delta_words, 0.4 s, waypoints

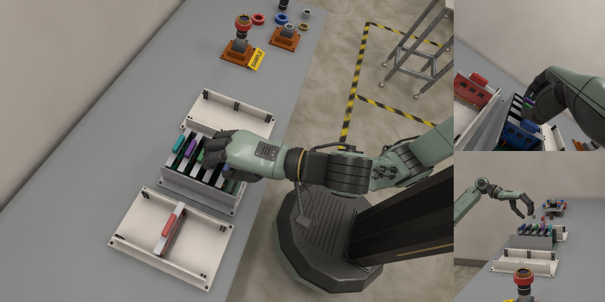R 33 533 250, -43 88 19, -81 -47 34, 30, tips 19 33 148, 27 82 150, 5 83 150, -16 81 145. Camera 698, 8 87 48, 100 -9 0

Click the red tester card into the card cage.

R left 101 down 15 near 111 tipnear 2 tipright 4 open 3t501497501i500500500m500500500r500502500
